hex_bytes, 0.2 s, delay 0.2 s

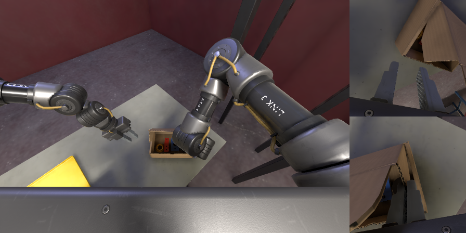R 92 607 272, 0 86 50, 100 3 -6, 2. L -200 563 259, 44 90 -2, 86 -41 30, 28. Base. Head 0 56. Camera 766, 0 83 56, 100 0 0

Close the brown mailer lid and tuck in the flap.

800800800800800800FFF7F28497D66126AD6D1BF7800800800800800
